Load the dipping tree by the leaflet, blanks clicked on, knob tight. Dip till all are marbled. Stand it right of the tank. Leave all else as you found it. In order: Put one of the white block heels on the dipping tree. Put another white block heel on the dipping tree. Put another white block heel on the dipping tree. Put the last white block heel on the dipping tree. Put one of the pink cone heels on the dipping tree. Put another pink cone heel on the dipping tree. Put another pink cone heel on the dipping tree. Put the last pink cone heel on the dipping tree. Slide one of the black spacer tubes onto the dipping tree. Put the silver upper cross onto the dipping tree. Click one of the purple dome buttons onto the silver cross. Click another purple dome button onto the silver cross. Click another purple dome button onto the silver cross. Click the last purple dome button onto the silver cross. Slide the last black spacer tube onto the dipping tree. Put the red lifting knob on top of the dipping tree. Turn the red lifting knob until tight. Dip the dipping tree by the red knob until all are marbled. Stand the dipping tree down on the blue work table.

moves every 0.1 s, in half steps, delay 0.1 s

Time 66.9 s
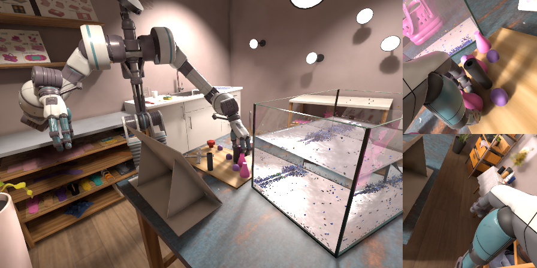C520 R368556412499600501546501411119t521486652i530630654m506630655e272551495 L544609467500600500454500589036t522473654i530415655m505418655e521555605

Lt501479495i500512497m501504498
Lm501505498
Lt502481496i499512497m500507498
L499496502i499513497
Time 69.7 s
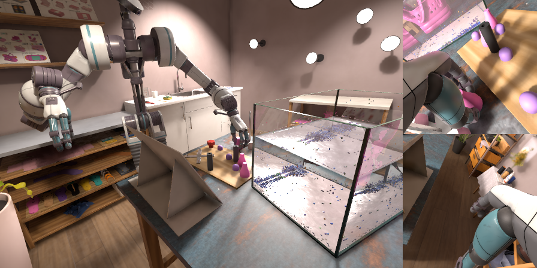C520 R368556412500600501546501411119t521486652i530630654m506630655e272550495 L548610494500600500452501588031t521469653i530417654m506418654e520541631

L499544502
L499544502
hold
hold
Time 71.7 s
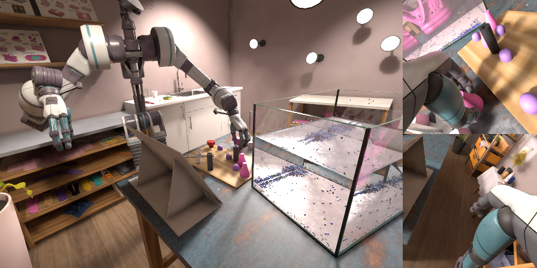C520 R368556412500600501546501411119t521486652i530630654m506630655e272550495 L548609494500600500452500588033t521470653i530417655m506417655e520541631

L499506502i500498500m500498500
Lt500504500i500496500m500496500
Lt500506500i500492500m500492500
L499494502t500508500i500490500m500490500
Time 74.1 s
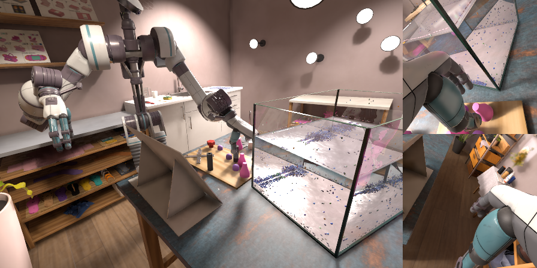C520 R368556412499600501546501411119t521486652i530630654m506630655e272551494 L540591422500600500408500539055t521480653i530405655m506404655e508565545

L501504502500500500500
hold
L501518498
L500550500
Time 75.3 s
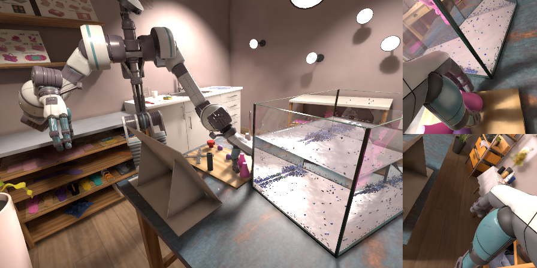C520 R368556412499600501546501411119t521486652i530630654m506630655e272551495 L541610423500600500407500538040t521473653i530413655m506411655e503569547

Lt500496500i500506500m500505500
Lt500501500i500501500m500505500
Lm500505500
Lm500502500
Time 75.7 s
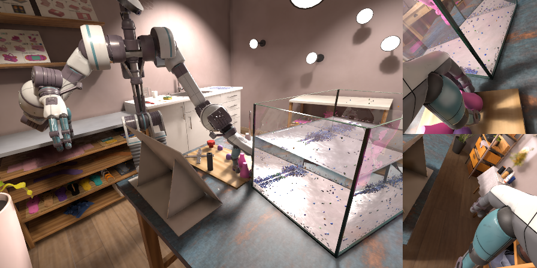C520 R368556412499600501546501411119t521486652i530630654m506630655e272551495 L541610423500600500407500538037t521474654i530415655m506417655e503569547

Lt501488498i500508498m500501499
Lt502479496i500514497m500503498
Lt501481496i500512497m500504498
Lt502480495i500514496m500505498
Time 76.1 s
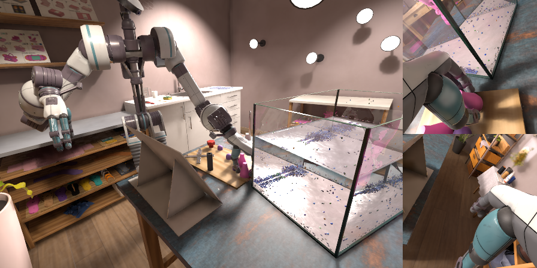C520 R368556412499600501546501411119t521486652i530630654m506630655e272551495 L541610423500600500407500538034t521471653i530417655m506417654e503569547

L497480503i499514496e512496503
L493440511t503480495m500505498
L487410523500504500500t503479495i499515496m501506498
L473410546500508500500t503476494i499517495
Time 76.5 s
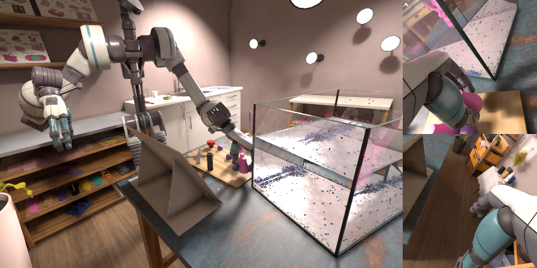C520 R368556412500600501546501411119t521486652i530630654m506630655e272551494 L539599425500600500408500539033t521470653i530417655m505418654e506568549

L458428569500510500500t503473493i500519495m501507498
L453444582502510501500e515504573
L453454589502512501500e516500579
L455464596502512501500e514500587
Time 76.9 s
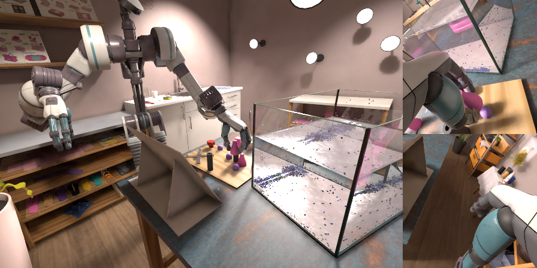C520 R368556412500600501546501411119t521486652i530630654m506630655e272551495 L530586441501600499411501546033t520470653i531417655m506418654e509568563

L460474601501512502500
L465478604501514502500
L473480607502514501500
L482488609504514501500t505473492i498518494e516472616
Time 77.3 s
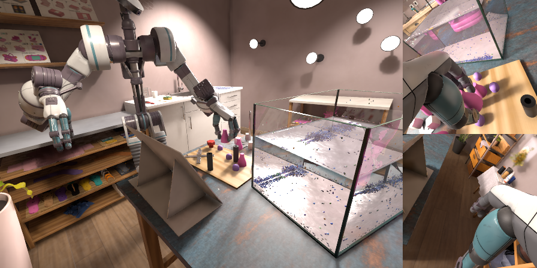C520 R368556412500600501546501411119t521486652i530630654m506630655e272551494 L523581462501600499416501554033t520470653i531417655m506418654e511567585

L494494612504514501500e519460626
L507496612501514502500e519450636
L515502610501514502500e516440639
L527504605502512501500e512430636
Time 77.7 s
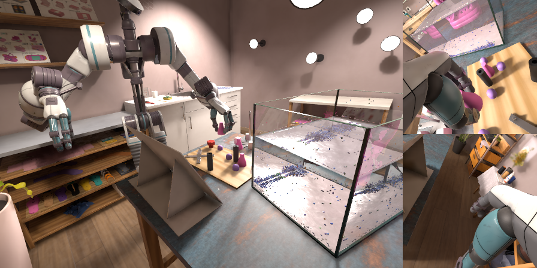C520 R368556412500600501546501411119t521486652i530630654m506630655e272551495 L523580485500600500422500563033t521470653i530417655m506418654e514557613

L535508599500512500500
L543514595500512500500e473442621
L550518590502512501500e456454608
L557524588502512501500e460448599
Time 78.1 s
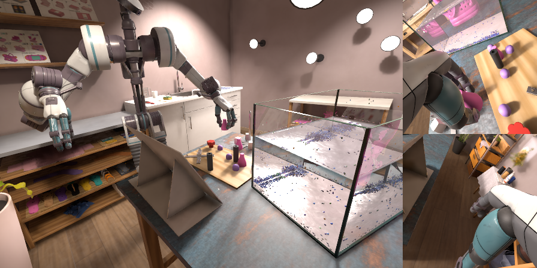C520 R368556412500600501546501411119t521486652i530630654m506630655e272551495 L532582506500600500428500570033t521470653i530417655m506418654e510544639

L564528584501512498500e475432593
L567540583500512500500e478432579
L565544574500510500500e479444563
L557562563500508500500e482460545
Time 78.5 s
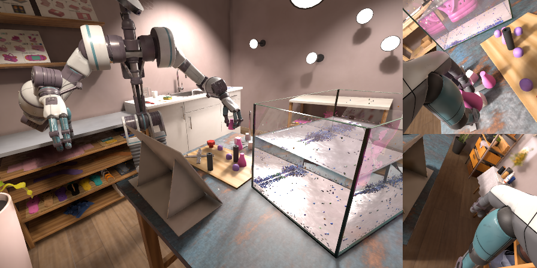C520 R368556412500600501546501411119t521486652i530630654m506630655e272551495 L546590523499600500435500576033t521470653i530417655m506418654e505530656

L547568548501508498500e487478525
L528566528e489498509
L512550509e490512497
L501528502
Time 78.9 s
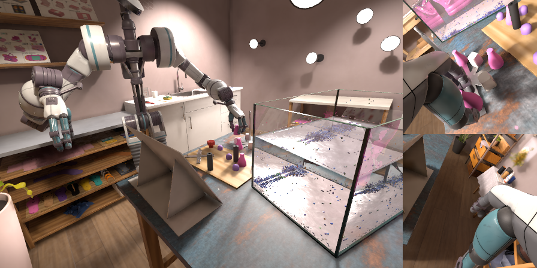C520 R368556412499600501546501411119t521486652i530630654m506630655e272551494 L552603530500600500438500578033t521470653i530417655m506418654e503528659

hold
hold
hold
L500506500
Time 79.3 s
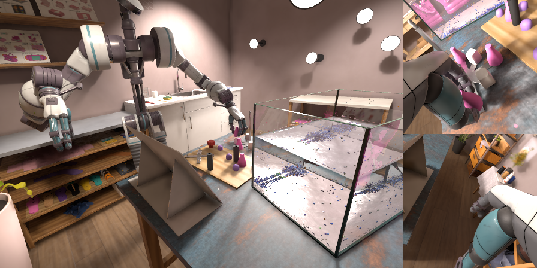C520 R368556412499600501546501411119t521486652i530630654m506630655e272551495 L552604530500600500438500578033t521470653i530417655m506418654e503529659

L499512498
L501516498
L502514499
L502514501
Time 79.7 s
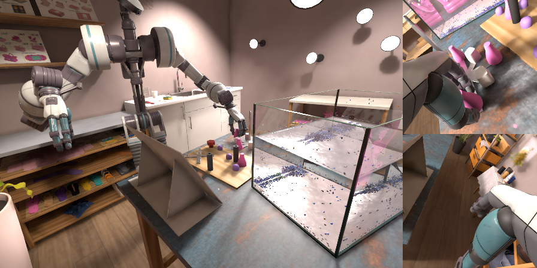C520 R368556412499600501546501411119t521486652i530630654m506630655e272551495 L552607530500600500437500578033t521470653i530417655m506418654e502531658

L500512500
L498508499
hold
hold
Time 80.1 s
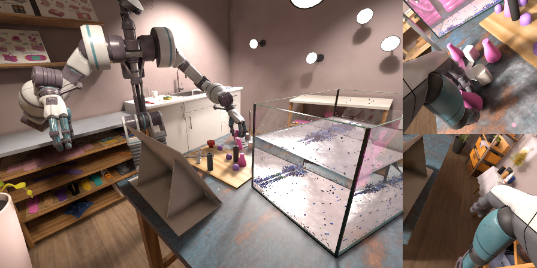C520 R368556412499600501546501411119t521486652i530630654m506630655e272551495 L552609530500600500438500578033t521470653i530417655m506418654e502531658

L500512500t505469491i500523493m500509497
L500526500t506460486i499529490m500512496
L500534500t506458485i499530489
L499540502t507456484i499530489m501513496
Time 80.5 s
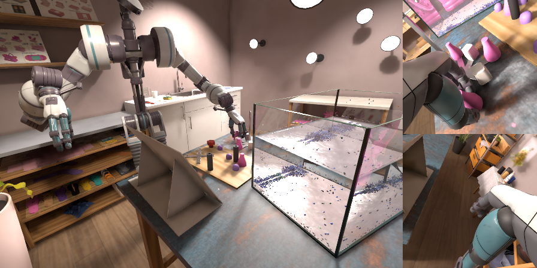C520 R368556412500600501546501411119t521486652i530630654m506630655e272550495 L552611529501600500438500578032t520470653i529418655m505419654e501533657

L499540502t506456483m501513495
hold
Lt506456484
hold
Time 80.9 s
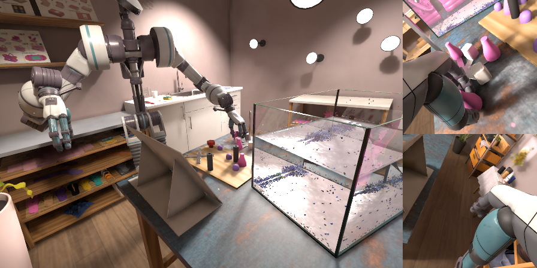C520 R368557413500600501546501411119t521486652i530630654m506630655e272551495 L552611529501600500437500578032t520471653i529418654m505419653e501533657

L499534502t506458485i500528490m501512496
L499508502t505461488i500525492m501511497
L499484502t505464489i500523492m501510497
L500482500t504467491i499523493m501510497
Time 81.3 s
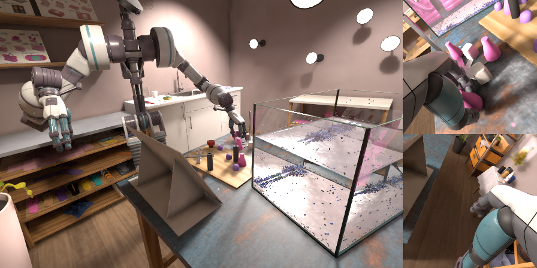C520 R368557412499600501546501411119t521486652i530630654m506630655e272551495 L552610530500600501437499578032t521470653i531417655m505418654e502532657

L498484499t503469491i499523493
L498488499t503469491i499522493m501509497
Lt503471491i499522493
Lt503472492
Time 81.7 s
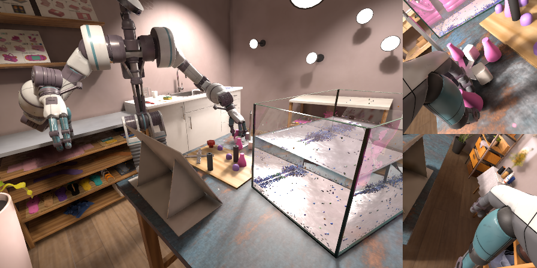C520 R368556412500600501546501411119t521486652i530630654m506630655e272551494 L552608530500600500437500578032t521469653i531416655m505419655e502532658

hold
L500498500t501483496i499513496m500505498
L498504499t500497500i500502500m500501500
L498508499t500500499i500499500m500499500
